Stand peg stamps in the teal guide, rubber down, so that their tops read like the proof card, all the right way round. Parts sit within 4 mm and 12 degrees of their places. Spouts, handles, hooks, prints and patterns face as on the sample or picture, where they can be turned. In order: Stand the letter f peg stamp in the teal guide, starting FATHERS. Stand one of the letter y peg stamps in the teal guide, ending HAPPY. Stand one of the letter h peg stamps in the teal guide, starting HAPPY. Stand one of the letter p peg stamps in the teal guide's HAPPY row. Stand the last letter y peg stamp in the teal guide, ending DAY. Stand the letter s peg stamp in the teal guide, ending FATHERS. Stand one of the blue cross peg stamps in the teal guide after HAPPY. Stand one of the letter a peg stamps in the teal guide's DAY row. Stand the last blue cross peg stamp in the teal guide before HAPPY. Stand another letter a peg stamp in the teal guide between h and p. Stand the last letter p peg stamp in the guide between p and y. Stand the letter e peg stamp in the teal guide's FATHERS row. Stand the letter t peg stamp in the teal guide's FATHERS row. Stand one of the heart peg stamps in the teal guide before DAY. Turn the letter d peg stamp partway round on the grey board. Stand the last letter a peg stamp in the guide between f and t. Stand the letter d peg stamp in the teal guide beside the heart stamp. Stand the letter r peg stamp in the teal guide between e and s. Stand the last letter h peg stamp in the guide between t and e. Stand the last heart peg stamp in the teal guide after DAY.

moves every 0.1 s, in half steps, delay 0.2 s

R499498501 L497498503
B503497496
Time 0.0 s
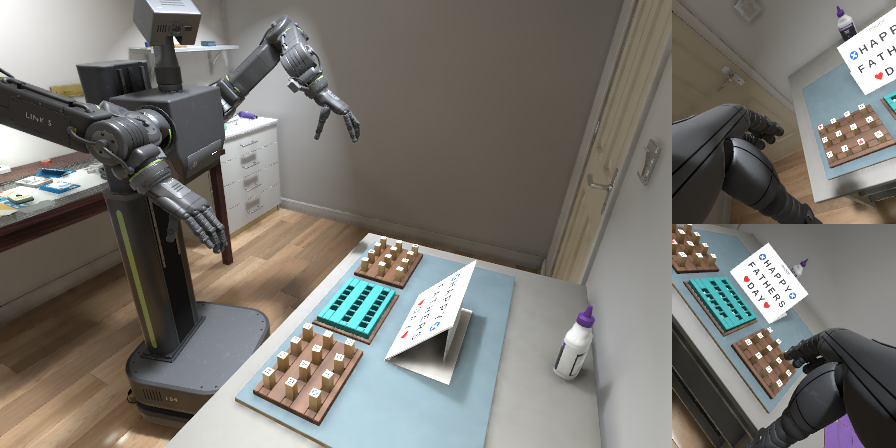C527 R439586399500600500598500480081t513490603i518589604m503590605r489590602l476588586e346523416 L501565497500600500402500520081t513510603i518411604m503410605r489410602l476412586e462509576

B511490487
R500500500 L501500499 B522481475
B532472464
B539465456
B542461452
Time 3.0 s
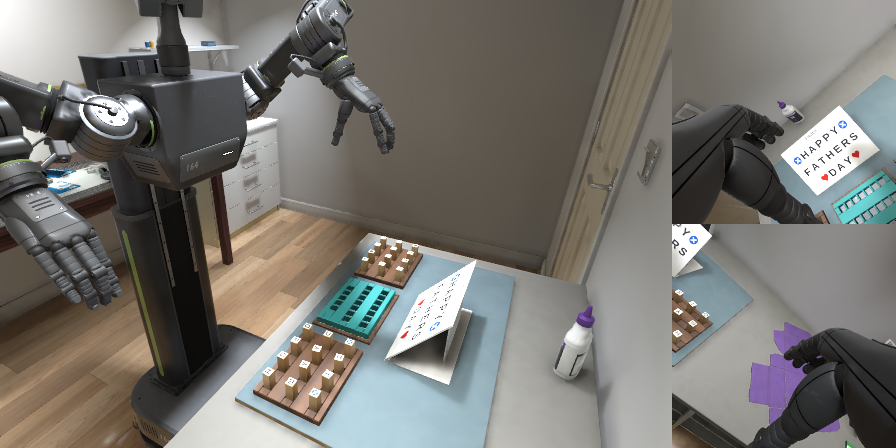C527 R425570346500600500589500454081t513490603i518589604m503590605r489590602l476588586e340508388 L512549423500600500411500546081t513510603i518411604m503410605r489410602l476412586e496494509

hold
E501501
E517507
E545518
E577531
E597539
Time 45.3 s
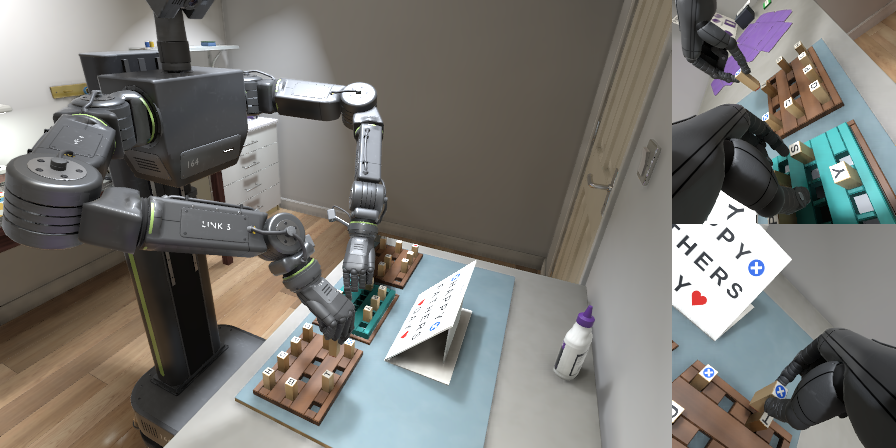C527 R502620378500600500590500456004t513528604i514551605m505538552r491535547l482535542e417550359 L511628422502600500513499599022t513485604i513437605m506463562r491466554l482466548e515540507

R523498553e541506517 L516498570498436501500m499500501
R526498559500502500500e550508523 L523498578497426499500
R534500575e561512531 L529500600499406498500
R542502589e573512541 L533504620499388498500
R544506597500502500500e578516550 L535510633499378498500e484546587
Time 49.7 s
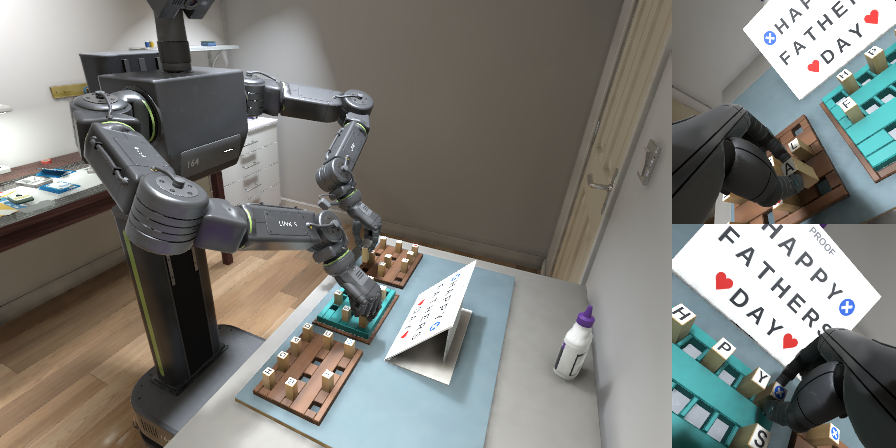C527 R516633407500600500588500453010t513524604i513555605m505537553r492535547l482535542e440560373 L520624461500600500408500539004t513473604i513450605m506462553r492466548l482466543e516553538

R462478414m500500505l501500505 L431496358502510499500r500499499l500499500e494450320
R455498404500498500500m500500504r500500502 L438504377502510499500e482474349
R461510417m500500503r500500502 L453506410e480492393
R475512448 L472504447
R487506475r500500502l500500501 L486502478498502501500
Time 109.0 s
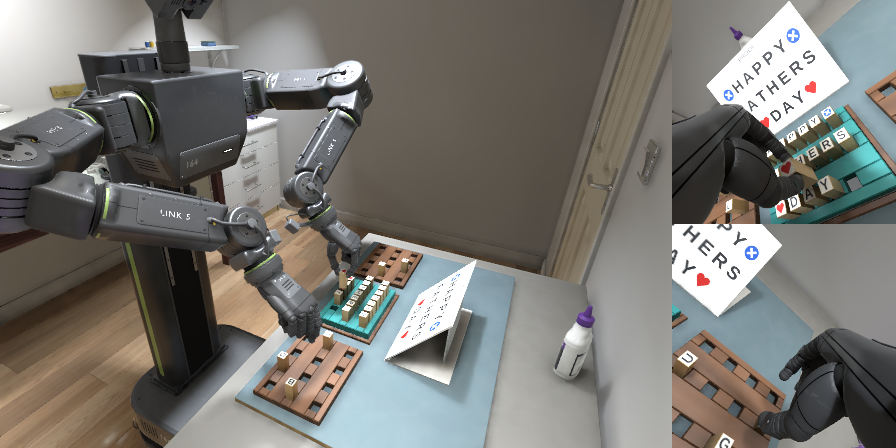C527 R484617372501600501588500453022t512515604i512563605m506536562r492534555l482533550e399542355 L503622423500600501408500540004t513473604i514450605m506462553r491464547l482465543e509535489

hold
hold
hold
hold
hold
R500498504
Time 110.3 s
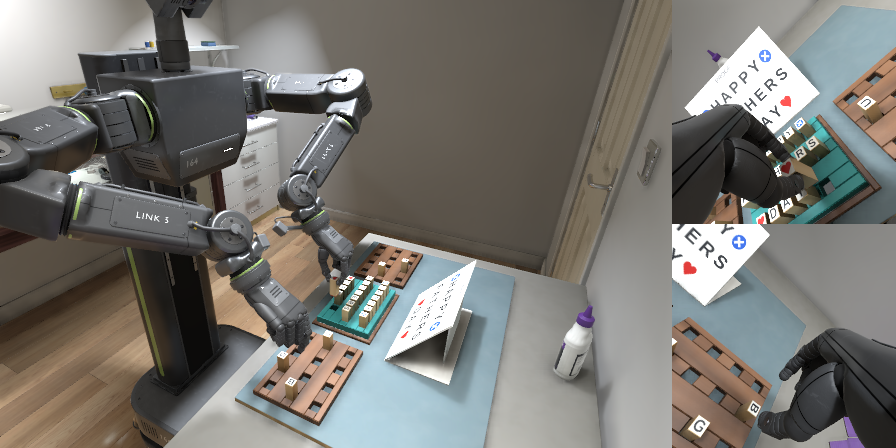C527 R482616369500600500589500454022t512515604i512563605m506536562r492534555l482533550e397541354 L501622421500600500411500546004t513473604i514450605m506462553r491464547l482465543e509537489

L497544504
L499550503e502558504
L499546503
L499538503
L501530502
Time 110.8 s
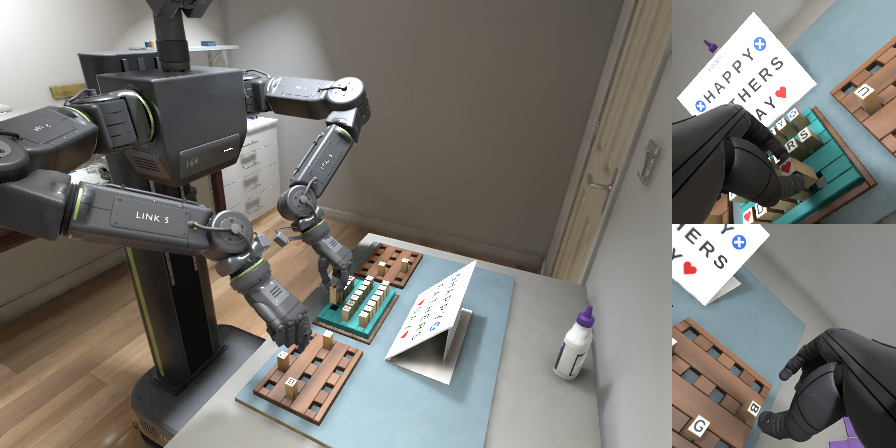C527 R482616369500600500589500454022t512515604i512563605m506536562r492534555l482533550e396541354 L501630421500600501410500543004t514473604i514450605m506462553r491464547l482465543e509546489

L499520503
R499498503
L499502503
hold
hold
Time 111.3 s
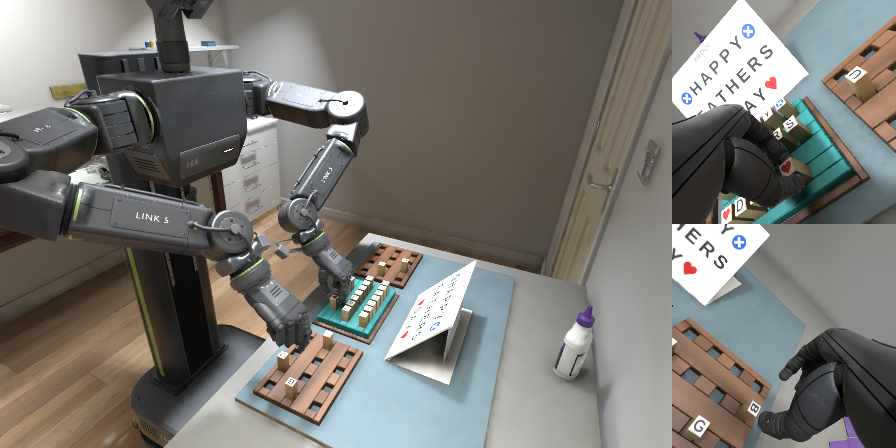C527 R482616369500600500589500454022t512515604i512563605m506536562r492534555l482533550e396541354 L501635421500600500410500543004t514473604i514450605m506462553r491464547l482465543e508550488

Lt501495499i501505499
L499498503t499500500i500501500
Lt500501500i500499500
L499496503t500502500i500499500
L499488503t500502500i500498500
L499476503t500503500i500497500
L506462512t500508500i500491500m500501503r500500502l500502502
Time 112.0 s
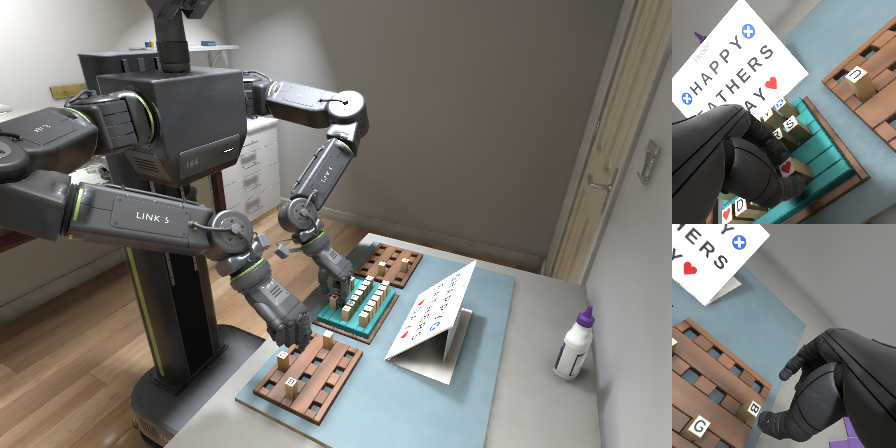C527 R482616369500600500589500454022t512515604i512563605m506536562r492534555l482533550e396541354 L501635421500600500410500543007t513475604i514448605m506462553r491464547l482465543e508549489

L517452527t499509500i499490500m500500505r500501503l500501502e517460527
L539452563m500500505r500502506l501502504e529452564
L561460597m499500505r500500504l501500503e536452596
L580468623500502500500m499501504r500500502l500500502e539454631
L587472637i500499500m500501503r500500502l500500501e534468656
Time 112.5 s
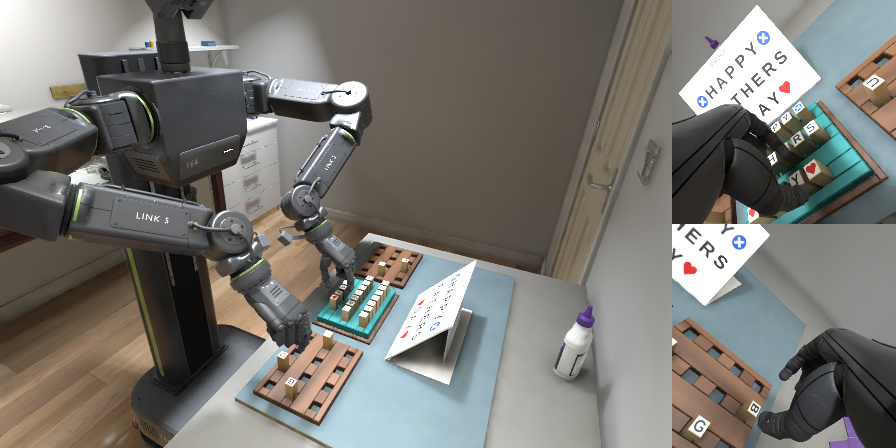C527 R482616369500600500589500454022t512515604i512563605m506536562r492534555l482533550e396542354 L505627427500600500410500543022t513484604i513437605m506463558r491466551l482467546e513541498

L590474643500502500500l500500501e522492678
L590474647500502500500m500500501l500500501e506510693
L591476649r500500502l500500501e486520694
L592476646500502500500e468514681
L590476643l501500501e453514666
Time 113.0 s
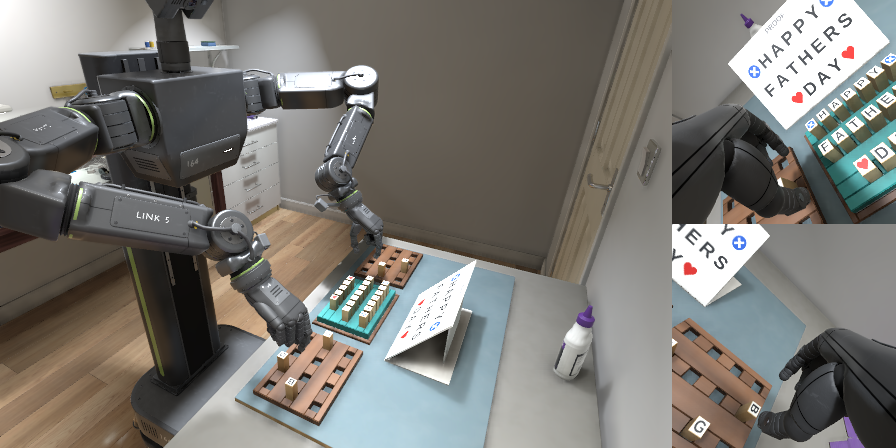C527 R482616369500600500589500454022t512515604i512563605m506536562r492534555l482533550e396541354 L522622452500600500411500545023t512485604i513436605m505464562r491466554l481466548e517538527

L584476632
L562482603502502499500
L542486568l500501501
L520492535
hold
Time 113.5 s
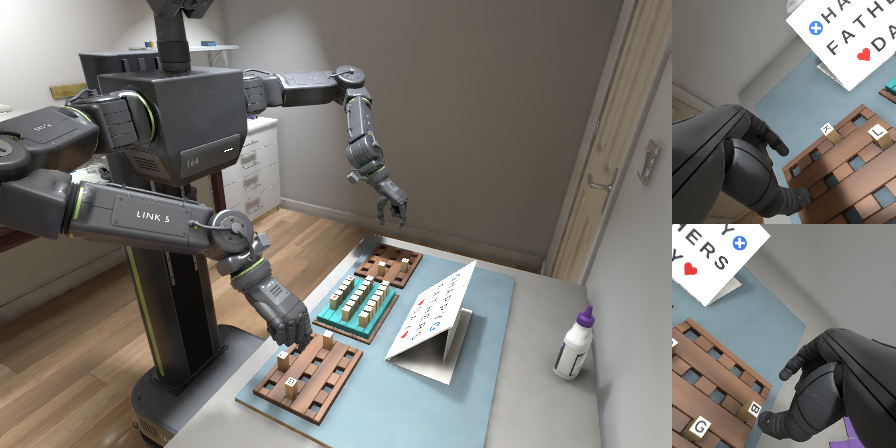C527 R482616369500600500589500454022t512515604i512563605m506536562r492534555l482533550e396541354 L541617482500600500411500546023t512485604i513436605m505464562r491466556l482467550e508541562

hold
hold
hold
hold
hold
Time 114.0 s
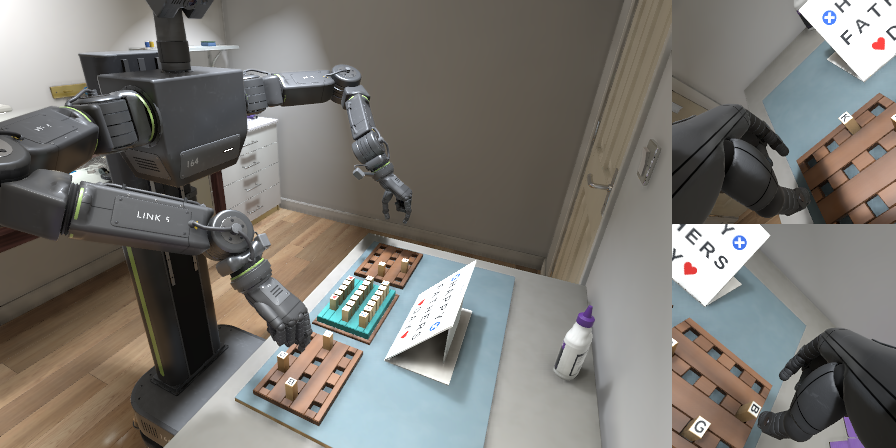C527 R482616369500600500589500454022t512515604i512563605m506536562r492534555l482533550e397541354 L543616485500600500411500547023t512485604i513436605m505464562r491466556l482468550e507540563

L497500499
hold
hold
hold
hold
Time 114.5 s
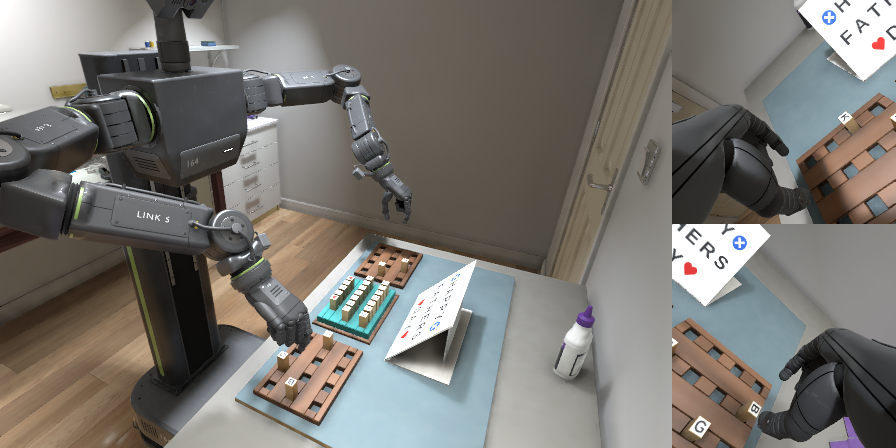C527 R482616369500600500589500454022t512515604i512563605m506536562r492534555l482533550e397541354 L543616485500600500411500546023t512485604i513436605m505464562r491466556l482468550e507541563

done
